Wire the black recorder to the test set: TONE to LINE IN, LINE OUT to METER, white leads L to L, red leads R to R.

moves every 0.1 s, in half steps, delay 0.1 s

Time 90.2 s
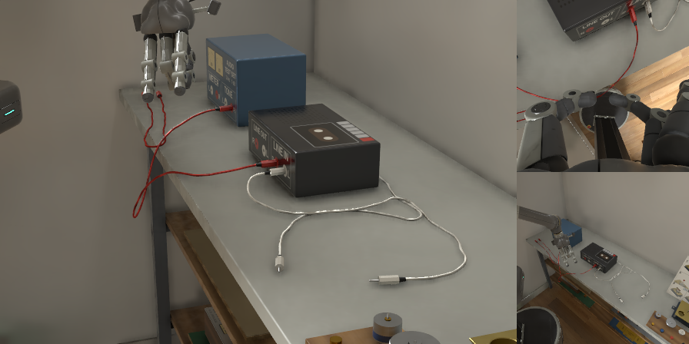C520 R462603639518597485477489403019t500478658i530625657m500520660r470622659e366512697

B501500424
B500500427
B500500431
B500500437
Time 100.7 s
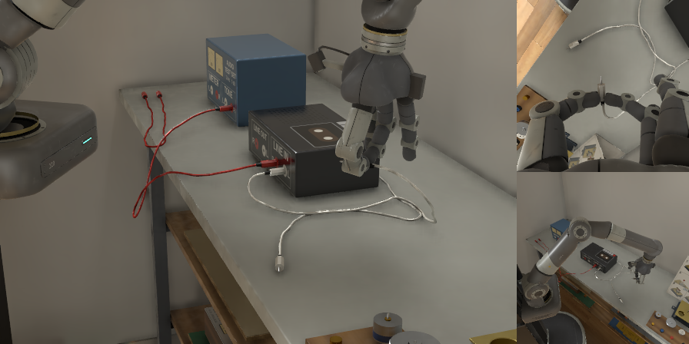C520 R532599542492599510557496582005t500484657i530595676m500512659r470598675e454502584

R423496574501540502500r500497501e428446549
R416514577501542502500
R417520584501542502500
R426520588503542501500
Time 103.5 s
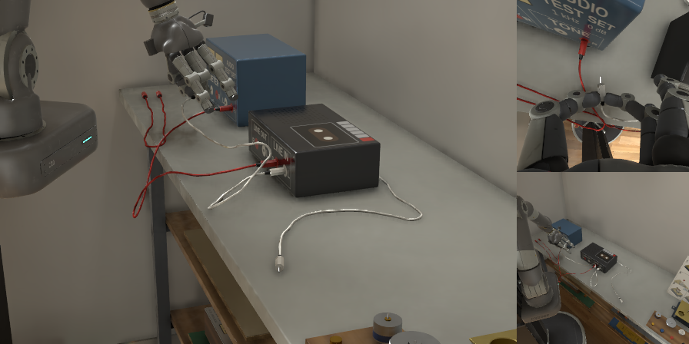C520 R462622695534594496545480413005t500484657i530595676m500512659r470594676e401494636

R470546572503532496500
R478536552503524496500
R485524532501514497500
R493512517502506499500
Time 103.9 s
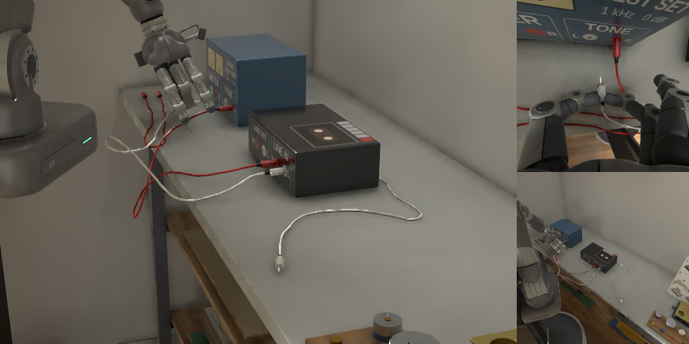C520 R456631710535593488524479405005t500484657i530595676m500512659r470594676e399504650

R499506507
Rt500510495m500484491
R501500497500500500500
hold
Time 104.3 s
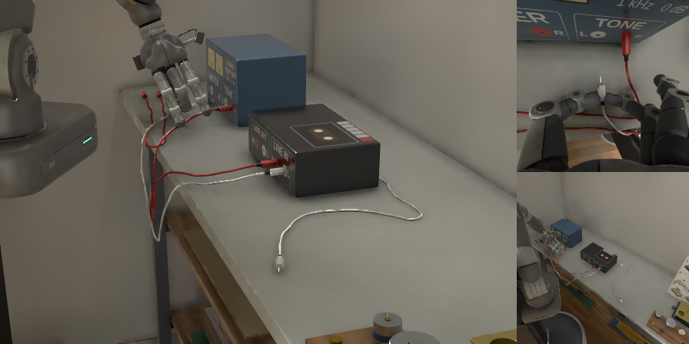C520 R456632711535593488522479405005t500484657i530595676m500512659r470594676e399505651

hold
hold
hold
hold
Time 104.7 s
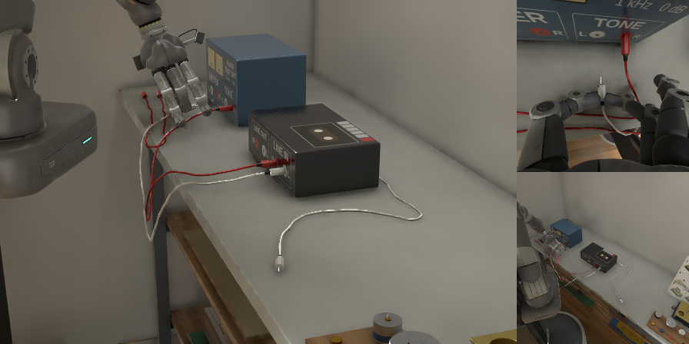C520 R456632711535593488522479405005t500484657i530595676m500512659r470594676e399505651

R500500500500502500500
hold
hold
hold
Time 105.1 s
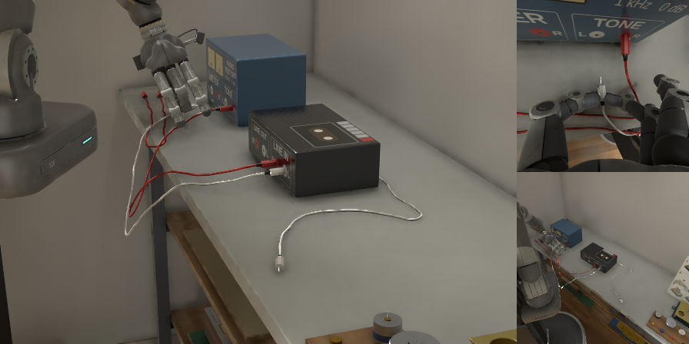C520 R456633711535593488522479405005t500484657i530595676m500512659r470594676e399505651

hold
hold
hold
R500498500
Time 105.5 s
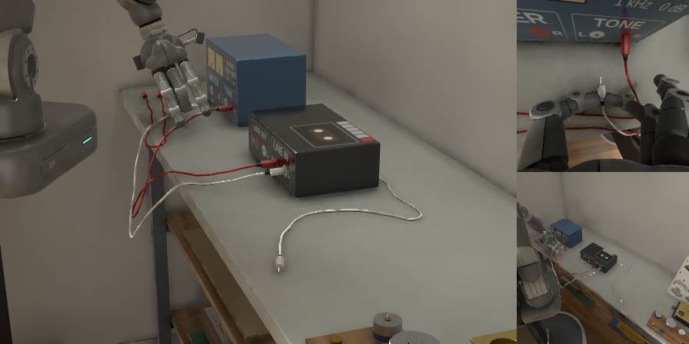C520 R456633711535593488522479405005t500484657i530595676m500512659r470594676e399505651

hold
hold
hold
R505500502499500503500
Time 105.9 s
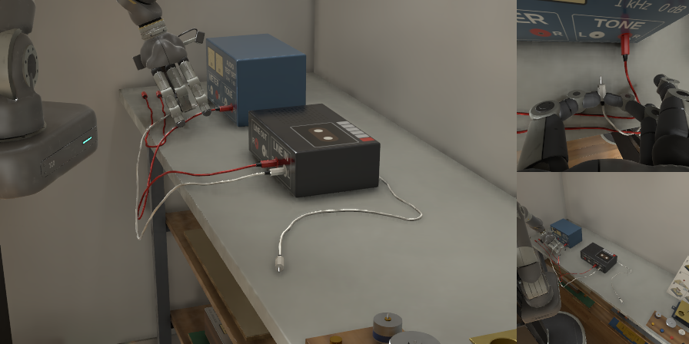C520 R456632711535593488522479405005t500484657i530595676m500512659r470594676e399505651

R516500505499502507500
R532498513498504513500
R541498517495504516500
R542498516497502515500
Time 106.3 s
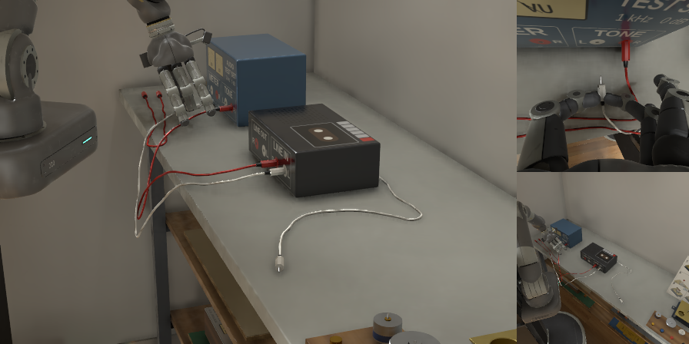C520 R461632713529595485521479405005t500484657i530595676m500512659r470594676e406508653

R537500515498502510500
R528498510500502504500
R519500506
R513500504
